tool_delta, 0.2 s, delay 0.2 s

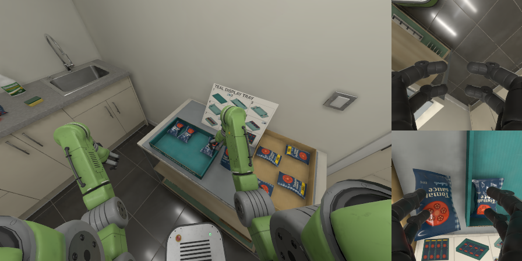R 139 596 371, -1 100 3, -83 -3 55, 86, tips 18 -51 147, 18 51 147, -18 52 147, -18 -51 146. L -430 610 286, 0 100 0, -100 0 -10, 24, tips 19 20 131, 18 -20 131, -18 -20 131, -18 19 130. Base. Camera 744, 0 76 65, 100 0 0

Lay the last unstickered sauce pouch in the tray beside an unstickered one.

R500499510502502500499i500500500m500500500r500499501 L500500500500500500501t500500500i500500500m500500500r500500501 B500500500
